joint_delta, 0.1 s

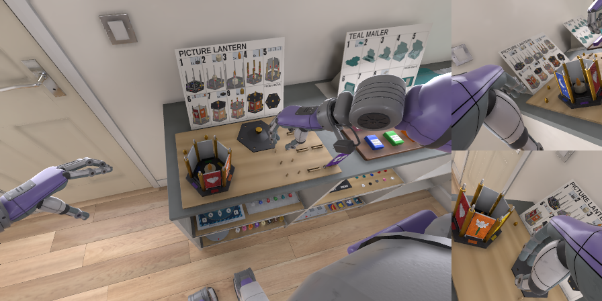R joints 109 99 -116 139 -121 39 -161, 327 -275 1013, 7 -1 -100, 86 50 6, 21, tips 15 28 124, 23 65 125, 6 65 126, -10 40 66. L joints 4 32 17 119 85 -72 -35, 366 207 993, 12 -45 -88, -67 62 -41, 96, tips 15 12 123, 21 -106 124, 4 -106 125, -13 -107 122. Torso joints 515. Base. Head -21 55. Camera 100 -25 1400, 54 -20 -82, -35 -94 0

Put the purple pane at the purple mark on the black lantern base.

R497587495484491495489500t500499500i500499500r500500500 L500500499499499500500500 B500500500
